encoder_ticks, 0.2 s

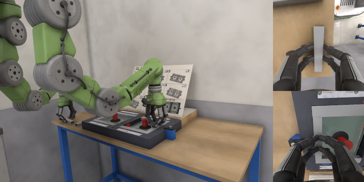R joints 2 -3 43 73 120 148 28, 502 -214 58, 1 0 -100, 0 100 0, 0, tips 19 -4 146, 18 7 146, -18 6 146, -18 -5 146. L joints 32 -16 44 81 127 139 89, 391 390 16, 1 0 -100, -99 11 -1, 19, tips 19 17 146, 18 -18 146, -18 -17 146, -18 17 146. Torso joints 711. Base. Camera -188 -697 351, 75 64 -16, 64 -76 -7
2074,2015,2532,2883,3414,3728,2364,0,19,-4,146,18,7,146,-18,6,146,-18,-5,146,2407,1868,2544,2969,3491,3630,3058,19,19,17,146,18,-18,146,-18,-17,146,-18,17,146,711,0,0,2048

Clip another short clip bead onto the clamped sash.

2073,2021,2505,2888,3435,3704,2386,0,19,9,140,18,-13,136,-18,-15,136,-18,15,136,2405,1871,2546,2966,3488,3634,3057,4,19,5,141,18,0,138,-18,2,139,-18,-1,138,709,0,0,2048
